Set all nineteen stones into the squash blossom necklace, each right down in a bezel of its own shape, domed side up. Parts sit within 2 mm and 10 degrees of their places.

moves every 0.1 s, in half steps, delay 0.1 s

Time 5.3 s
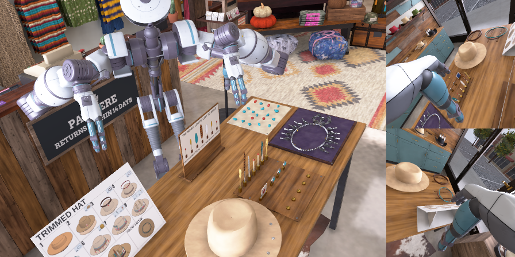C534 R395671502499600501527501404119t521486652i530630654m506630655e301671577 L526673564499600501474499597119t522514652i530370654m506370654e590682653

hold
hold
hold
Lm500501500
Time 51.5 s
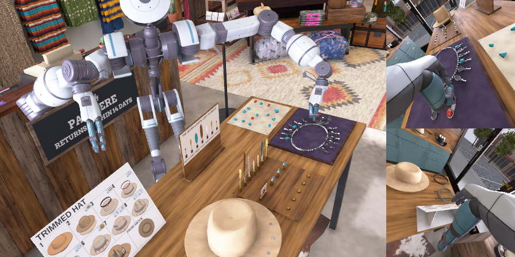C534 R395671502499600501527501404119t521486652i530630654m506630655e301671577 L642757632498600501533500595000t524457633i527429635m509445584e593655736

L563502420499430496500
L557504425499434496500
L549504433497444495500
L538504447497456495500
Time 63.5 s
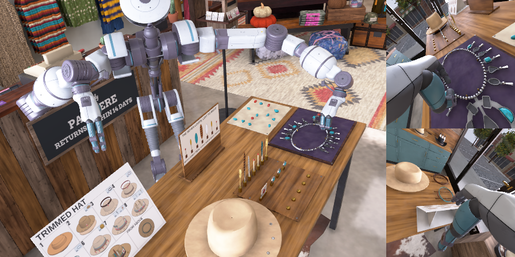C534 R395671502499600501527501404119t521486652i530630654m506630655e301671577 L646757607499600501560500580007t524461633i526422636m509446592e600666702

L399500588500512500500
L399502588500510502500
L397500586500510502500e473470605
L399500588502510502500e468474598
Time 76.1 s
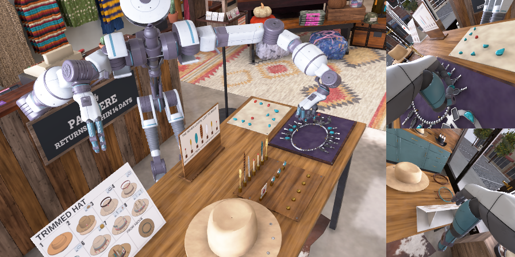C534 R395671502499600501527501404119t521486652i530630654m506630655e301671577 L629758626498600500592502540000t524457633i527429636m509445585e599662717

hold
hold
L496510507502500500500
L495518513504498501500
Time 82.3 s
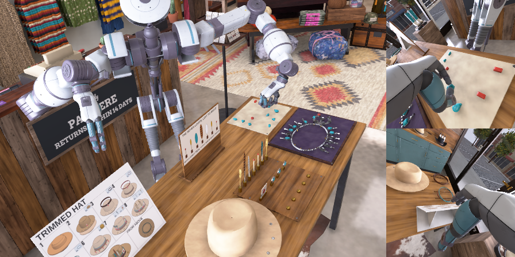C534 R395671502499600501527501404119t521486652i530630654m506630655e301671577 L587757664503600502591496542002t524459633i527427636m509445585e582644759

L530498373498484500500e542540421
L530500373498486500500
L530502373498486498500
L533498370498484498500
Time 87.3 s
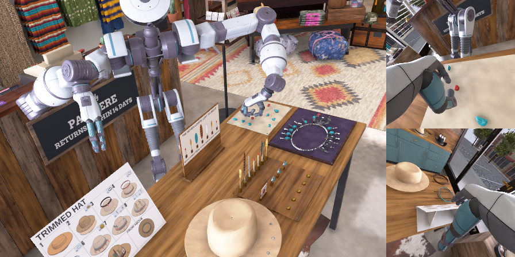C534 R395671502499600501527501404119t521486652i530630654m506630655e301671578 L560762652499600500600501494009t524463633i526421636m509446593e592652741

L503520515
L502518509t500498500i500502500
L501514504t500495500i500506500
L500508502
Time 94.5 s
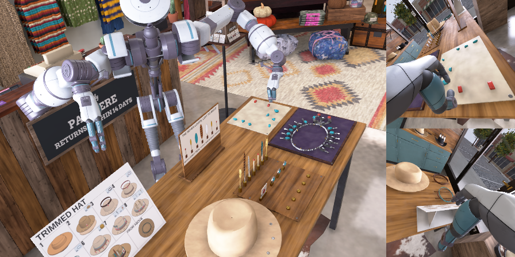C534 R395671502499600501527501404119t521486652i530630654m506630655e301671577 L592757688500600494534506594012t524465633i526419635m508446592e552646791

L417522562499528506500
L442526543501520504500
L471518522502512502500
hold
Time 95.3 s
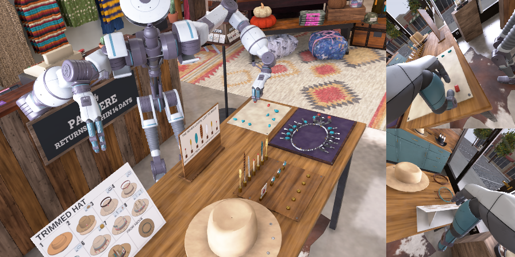C534 R395671502499600501527501404119t521486652i530630654m506630655e301671577 L576762700497600494551507586012t524465633i526419635m508446592e541647799

L495508505
L488516508
L488518508
L491516504t500498500i500502500
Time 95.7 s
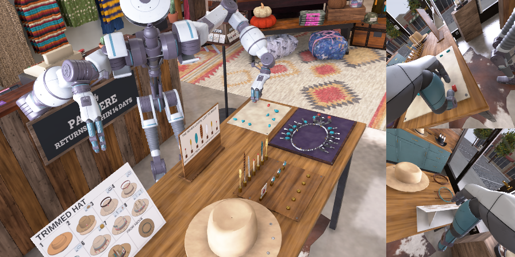C534 R395671502499600501527501404119t521486652i530630654m506630655e301671577 L574764701497600494551507586012t524465633i526419635m508446592e541647799

L495514503t500495500i501505500
L500510500
Li501505500
L500502500i501505500
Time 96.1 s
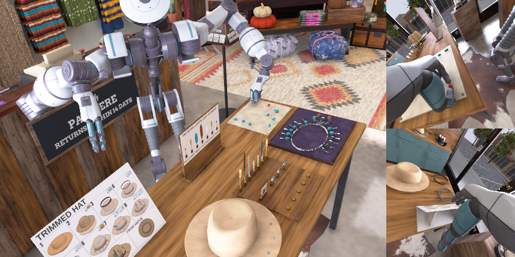C534 R395671502499600501527501404119t521486652i530630654m506630655e301671577 L573767701497600494551507586006t524461633i527423635m508446592e541649799

Li500505500
Lt500502500i500501499
Lt500500499i500501498m501500497
Lm501500496
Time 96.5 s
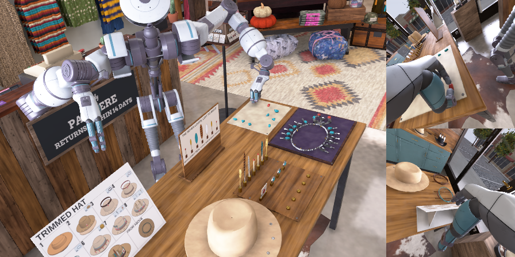C534 R395671502499600501527501404119t521486652i530630654m506630655e301671577 L573767701497600494551507586005t524462633i527426635m508446592e541649799

L500498500t500497499i500503499
L500488500i500503500m500500496
L503476497m500500496
L516458483500502500500
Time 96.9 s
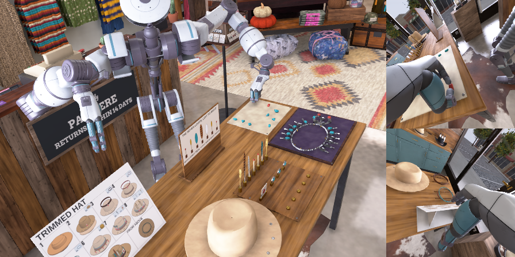C534 R395671502499600501527501404119t521486652i530630654m506630655e301671577 L573765701497600494550507586005t524461633i527426635m509446587e541648800

L532450464500506500500
L557466437500512500500
L578488417500516502500
L588500405500518502500
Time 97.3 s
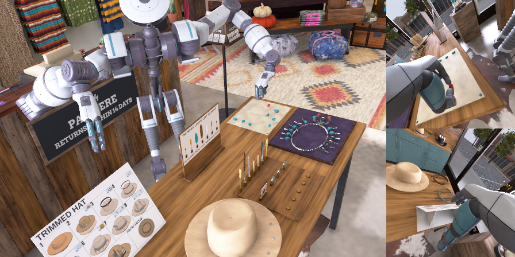C534 R394671502499600501527501404119t521486652i530630654m506630655e301671577 L582757692497600494555507583005t524461633i527426636m509446585e546647796

L590502405502516500500
L586500406500516498500
L584500408500516498500
L584498408500516498500
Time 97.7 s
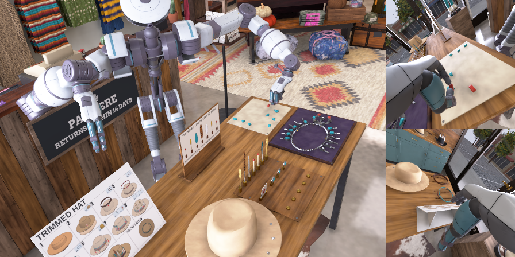C534 R395671502499600501527501404119t521486652i530630654m506630655e301671577 L601757673495600495565507575005t524461633i527426636m509446585e568653778

L586500406500516498500
L586502406500516498500
L586502406500518498500
L586500408500518498500
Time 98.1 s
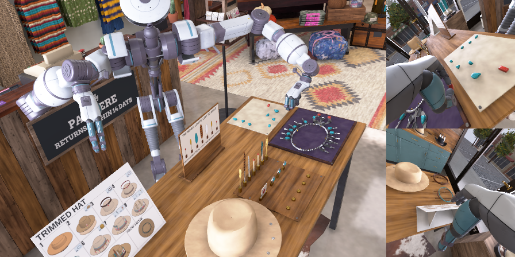C534 R395671502499600501527501404119t521486652i530630654m506630655e301671577 L619757653494600495574508567005t524461633i527426636m509446585e585658755

L586500408500516498500
L586502408500516498500
L581506411500516498500
L565506428500512498500
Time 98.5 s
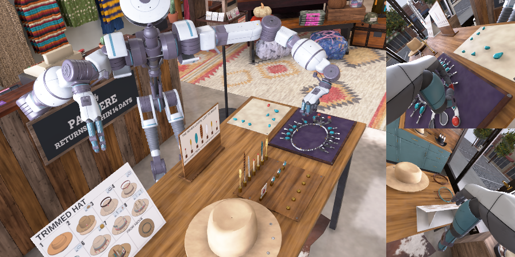C534 R395671502499600501527501404119t521486652i530630654m506630655e301671577 L637757634493600495582508557005t524461633i527426636m509446585e596661727

L546506451501508496500
L524502476501504496500
hold
hold
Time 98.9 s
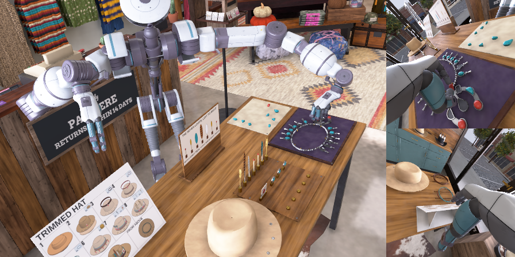C534 R395671502499600501527501404119t521486652i530630654m506630655e301671577 L645758624493600496585508552005t524461633i527426636m509446585e600663707

hold
L502500500
hold
L499506504502500498500
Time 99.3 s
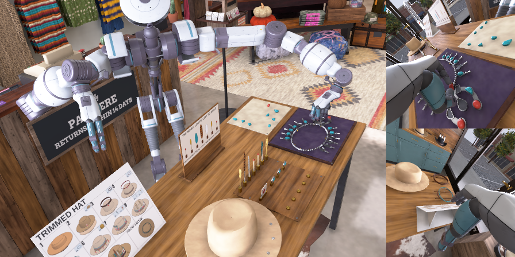C534 R395671502499600501527501404119t521486652i530630654m506630655e301671577 L645758625494600496585507553005t524461633i527426636m509446585e600663707

L494514511507500497500
L491518512507498497500
L494516509504498499500
L497514505502500498500
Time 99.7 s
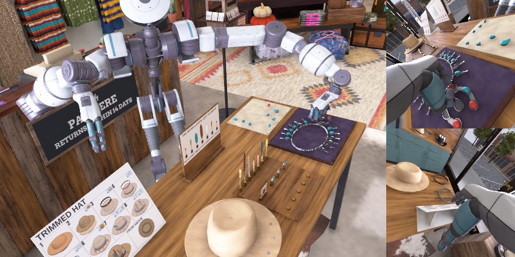C534 R395671502499600501527501404119t521486652i530630654m506630655e301671577 L644761627496600499584504553005t524461633i527426636m509446585e600663708

L500512502
L500510500
L500508500
hold
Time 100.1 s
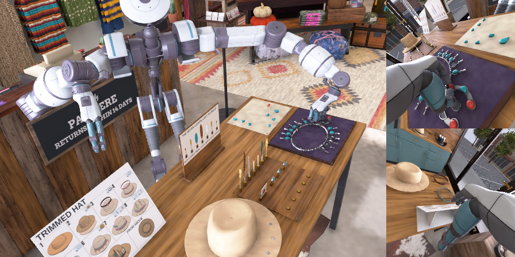C534 R395671502499600501527501404119t521486652i530630654m506630655e301671577 L644763627496600500585503553005t524461633i527426636m509446585e600664708

L500502500
hold
hold
Lt500499500i500501499
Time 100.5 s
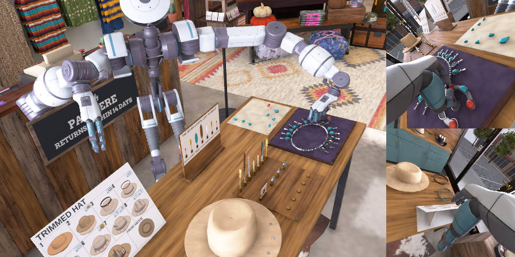C534 R395671502499600501527501404119t521486652i530630654m506630655e301671577 L644763627496600500585503553005t524461633i527426636m509446585e600664707

L500498500t500499500i500501500
Lt500501500i500499500
hold
L500498500t500502500i500498500
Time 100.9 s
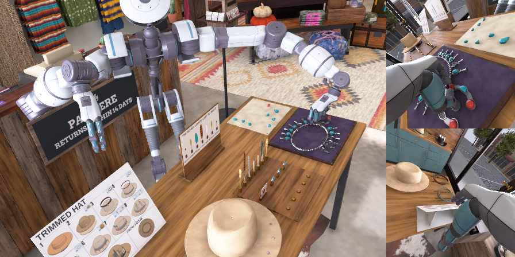C534 R395671502499600501527501404119t521486652i530630654m506630655e301671577 L644763627496600500585503553005t524461633i527426636m509446585e600664708

L500496500t500502500i499496500m500500504
L500488500t500501500m500500506
L496480501t500498500i500499499m500500506
L478474505500498500500
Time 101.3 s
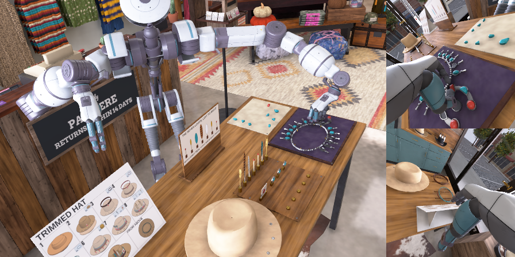C534 R395671502499600501527501404119t521486652i530630654m506630655e301671577 L644762627496600500585503553009t524463633i526422636m509446590e600664708

L452474514500494500500i500501500m499500502
L415484522500490500500
L387492531500486498500
Re500502500 L374498534500486498500e469494616
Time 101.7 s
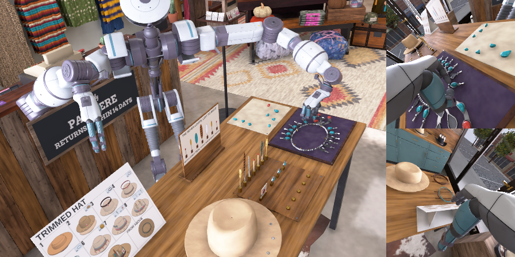C534 R395671502499600501527501404119t521486652i530630654m506630655e301671577 L631758630497600501582502557006t524461633i526423635m508446592e598661721

L371498535500486500500e466502607
L370500533500486500500
L371502535500484500500
L372502533500484500500
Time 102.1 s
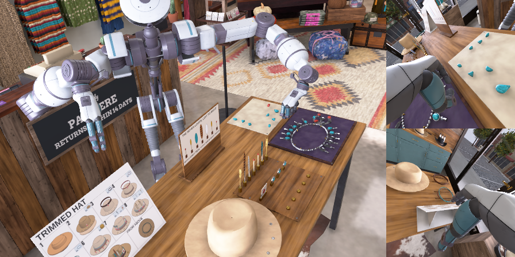C534 R395671502499600501527501404119t521486652i530630654m506630655e301671577 L605757637500600502575499566006t524461633i526423636m508446592e591660743

L370500533500486500500
L370500533500486500500e463486568
L371500535500486502500
L372500533500486502500
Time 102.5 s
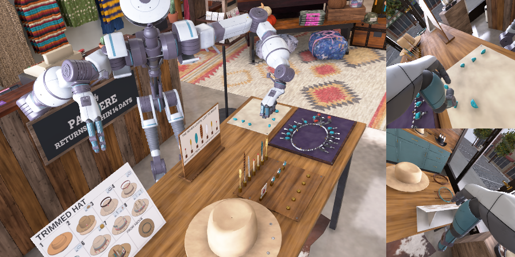C534 R395671502499600501527501404119t521486652i530630654m506630655e301671577 L578757644501600502567498574006t524461633i526423636m508446592e583656758

L372502533500486500500
L372508533500486500500e479470530
L376514532500486500500e486478519
L400520525500488500500e495486505
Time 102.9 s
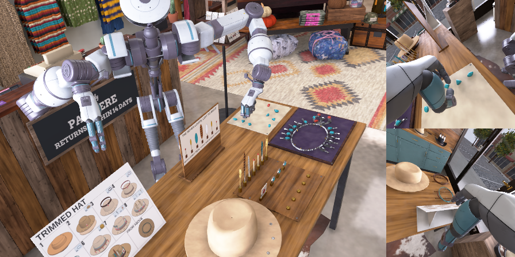C534 R395671502499600501527501404119t521486652i530630654m506630655e301671577 L551758651502600503559497581006t524461633i526423636m508446592e578650766

L431524518500492500500e503494495
L465516509
hold
hold
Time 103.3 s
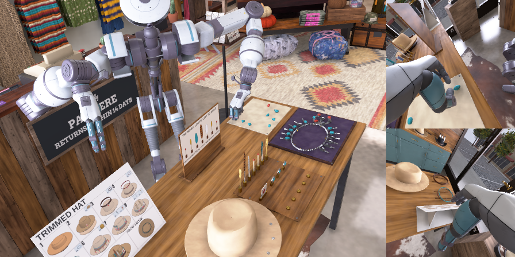C534 R395671502499600501527501404119t521486652i530630654m506630655e301671577 L538762654502600503555496583006t524461633i526423636m508446592e577648766

L500500500
L498502500
L493508505
L490516508
